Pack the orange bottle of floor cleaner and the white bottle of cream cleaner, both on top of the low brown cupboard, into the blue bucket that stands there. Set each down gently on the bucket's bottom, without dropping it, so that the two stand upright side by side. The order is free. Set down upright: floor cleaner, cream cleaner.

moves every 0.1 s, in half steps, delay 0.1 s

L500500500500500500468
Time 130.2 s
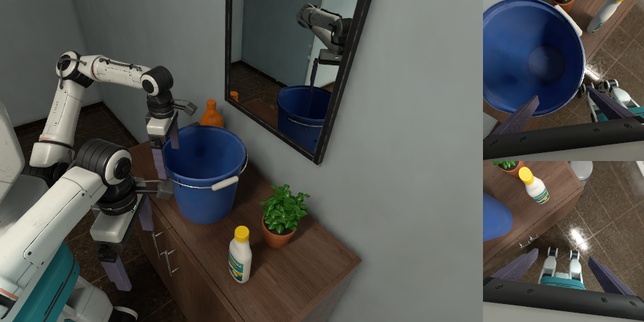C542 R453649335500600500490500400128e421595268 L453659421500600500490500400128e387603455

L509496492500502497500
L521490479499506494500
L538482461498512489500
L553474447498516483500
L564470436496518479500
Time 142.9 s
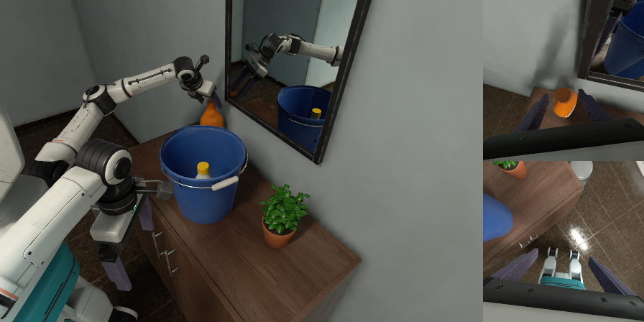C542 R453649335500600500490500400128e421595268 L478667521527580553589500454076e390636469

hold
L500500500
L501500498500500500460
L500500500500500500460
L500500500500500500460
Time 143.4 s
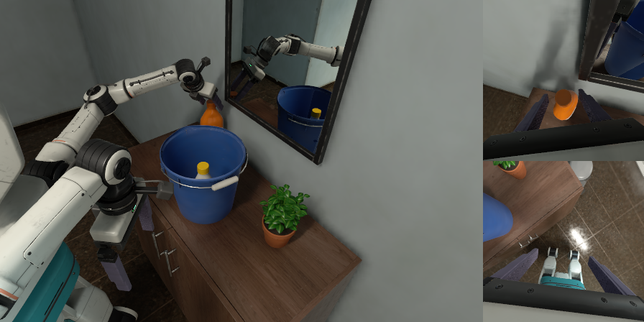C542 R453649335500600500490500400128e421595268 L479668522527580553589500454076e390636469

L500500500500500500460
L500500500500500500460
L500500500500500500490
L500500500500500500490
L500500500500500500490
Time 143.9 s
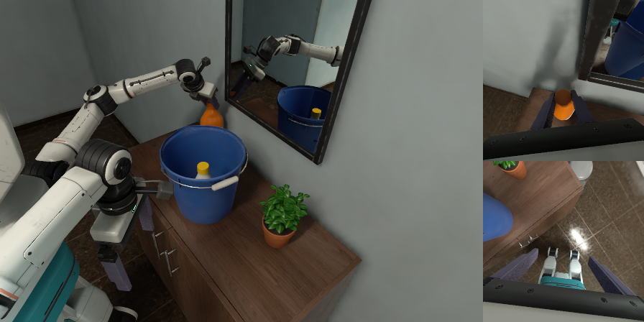C542 R453649335500600500490500400128e421595268 L479668522527580553589500454039e390636469

hold
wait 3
L498480499500502500500
L498456496500504500500
L496424489501506498500
L489404482501508498500
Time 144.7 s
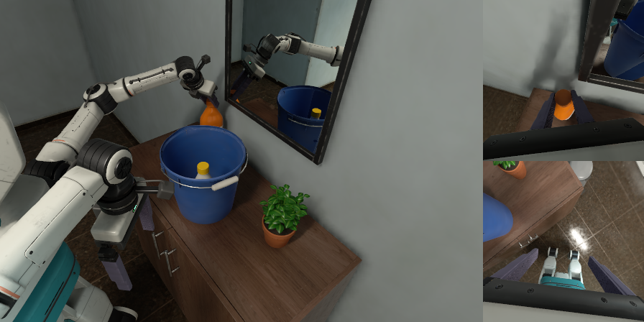C542 R453649336500600500490500400128e421595268 L478665522528581552588500452039e390634469

L485396476501510498500
L483396469501510498500
L481396463501510498500
L480396457500510500500
L481400453500510500500
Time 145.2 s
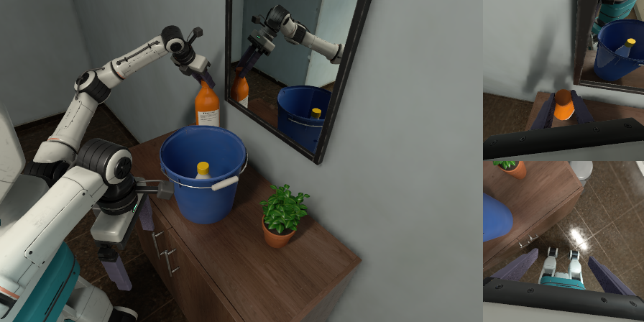C542 R453649335500600500490500400128e421595268 L475639515533580550583500445039e388621465

L480402450502510501500
L480404447503512500500
L482408441501512498500
L484412435500512500500
L486416429500514500500
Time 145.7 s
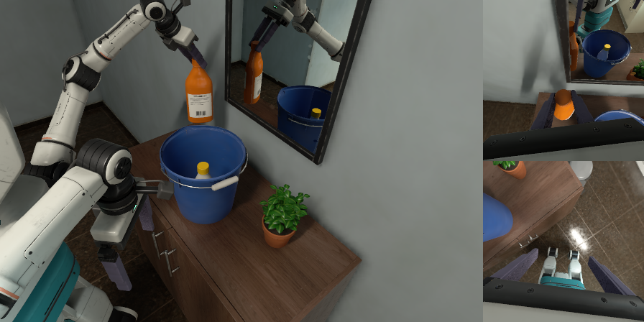C542 R453649335500600500490500400128e421595268 L469613501538580546577500436039e387607458

L492422421501514498500
L496428416501514498500
L505440408500516500500
L515454401500518500500
L528478398500518500500
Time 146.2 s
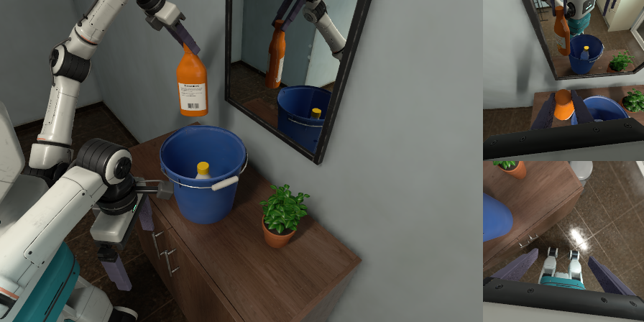C542 R453649335500600500490500400128e421595268 L468593479544580541568500426039e388594447

L537498402500518500500
L543516414498516499500
L543524430498514499500
L534524453500510500500
L523518470
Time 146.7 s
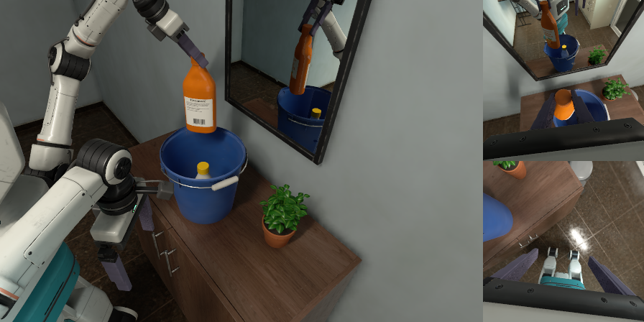C542 R453649335500600500490500400128e421595268 L478594454549580533556500417039e391591443

L509510484
hold
hold
hold
hold
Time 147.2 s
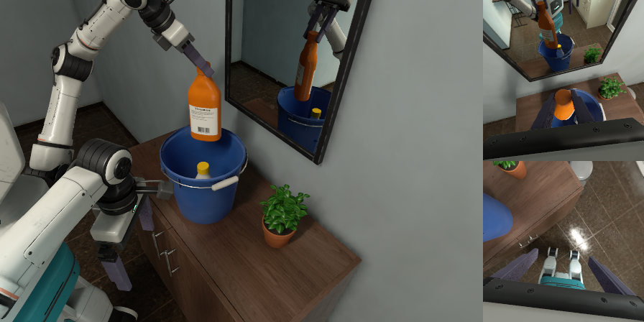C542 R453649335500600500490500400128e421595268 L481597450550580532554500416039e392591443

hold
hold
L497496500
hold
hold
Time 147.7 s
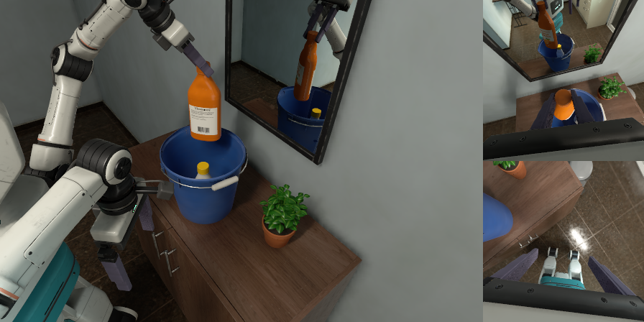C542 R453649335500600500490500400128e421595268 L481596450550580532554500416039e392592443

hold
L498514499501502498500
L498536499
L500560500
L500576500e493544545
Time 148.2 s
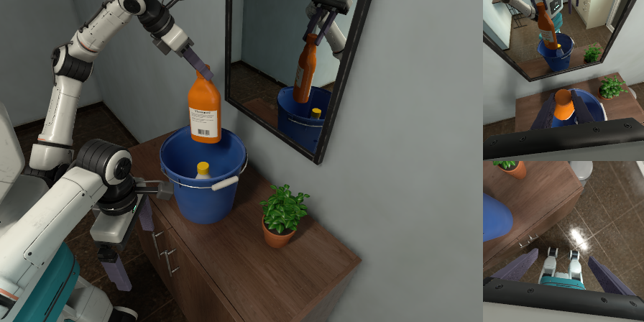C542 R453649335500600500490500400128e421595268 L481600451551580533553501415039e391594446

L498590499499500502500
L498596499
L498598499
L498598499
L498598499
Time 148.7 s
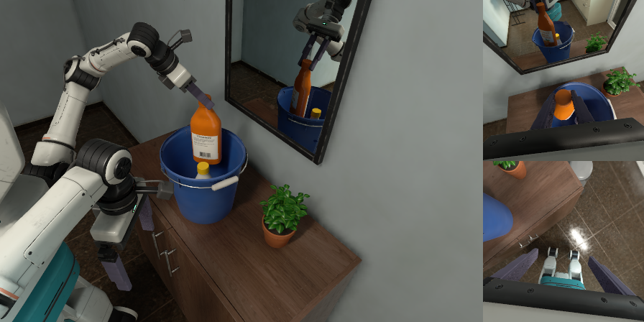C542 R453649335500600500490500400128e421595268 L481626451551580532553500415039e388608459

L497598500
L498596499
L498594499
L498582499
L498568499
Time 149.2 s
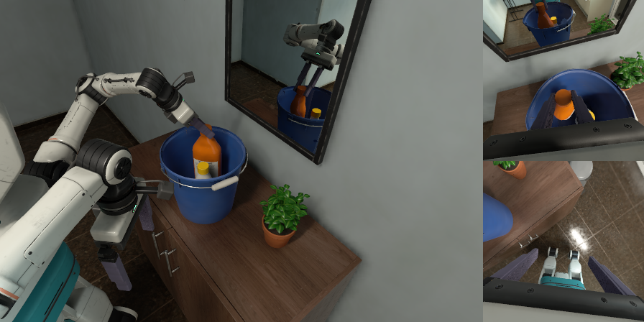C542 R453649335500600500490500400128e421595268 L481653451551580532553500415039e388627467

L498548499
L497532500
L497522500
L498518499500500500529
hold
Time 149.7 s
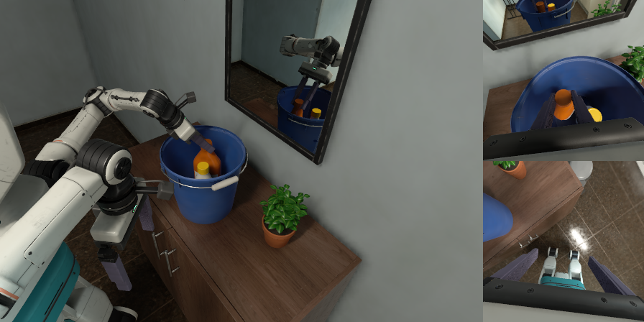C542 R453649335500600500490500400128e421595268 L481666451551580532553500415039e389638470

L498502499
hold
hold
hold
hold
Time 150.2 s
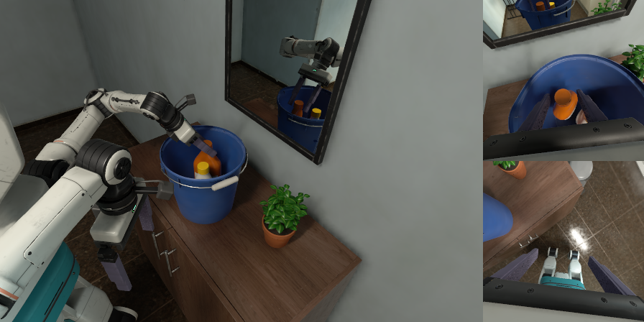C542 R453649335500600500490500400128e421595268 L481667450551580532553500415068e389640470

hold
hold
hold
L502502501
hold
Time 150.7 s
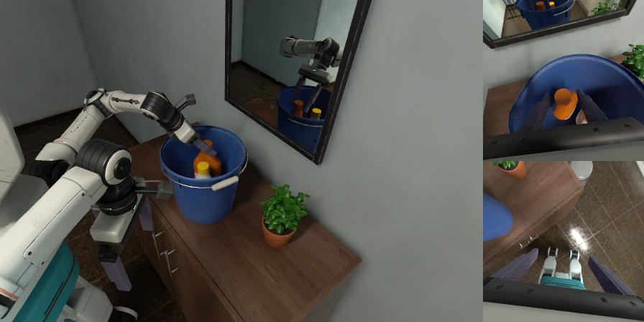C542 R453649335500600500490500400128e421595268 L481668450551580532553500415068e389640470

hold
hold
L490482493
L481462488
L475444483
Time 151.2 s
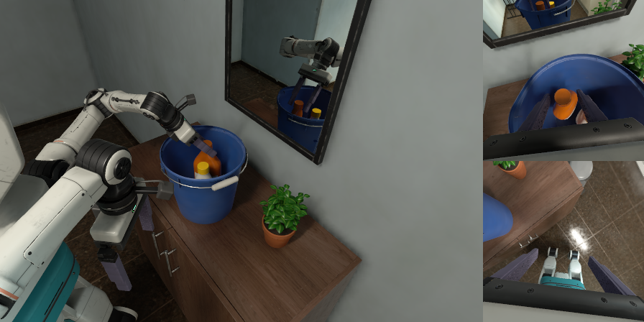C542 R453649335500600500490500400128e421595268 L480667450551580532553500415068e389639470

L470432480500500500540e493458492
L469416479500500500540
L469406481499500502540
L472404484500500500540
L480414487500500500531
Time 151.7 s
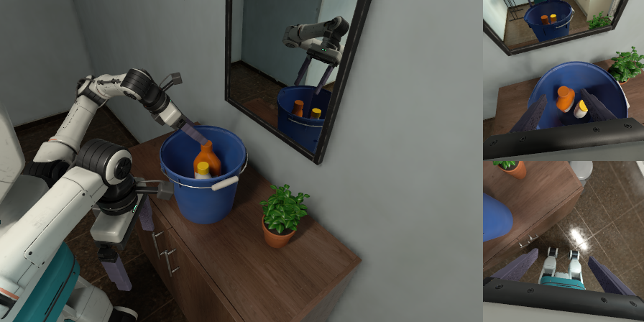C542 R453649335500600500490500400128e421595268 L472646445551580532553500415097e386625467

L487436490
L494458495
L498480499
hold
hold
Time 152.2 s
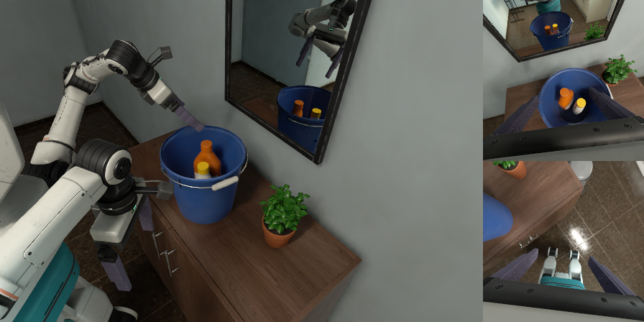C542 R453649335500600500490500400128e421595268 L469631443550580532553500415128e384614462

L500500500
hold
hold
hold
hold
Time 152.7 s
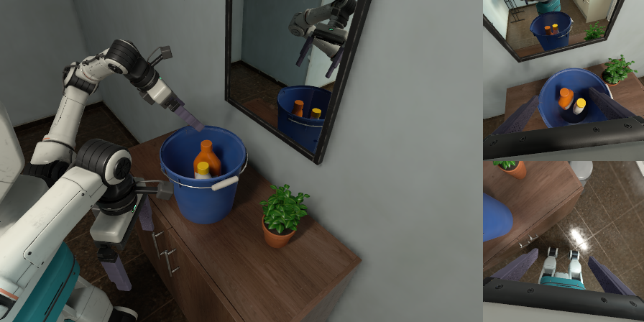C542 R453649335500600500490500400128e421595268 L469631443551580532553500415128e384614462

hold
hold
hold
hold
hold
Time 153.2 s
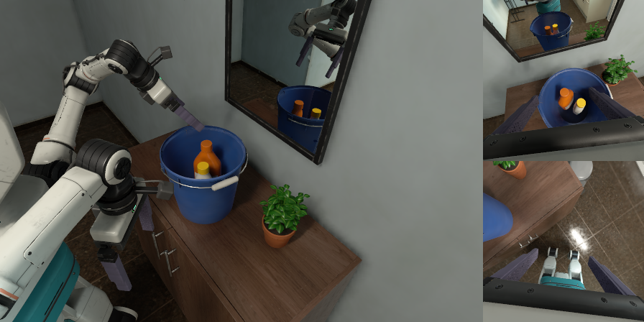C542 R453649335500600500490500400128e421595268 L469631443551580532553500415128e384614462

done
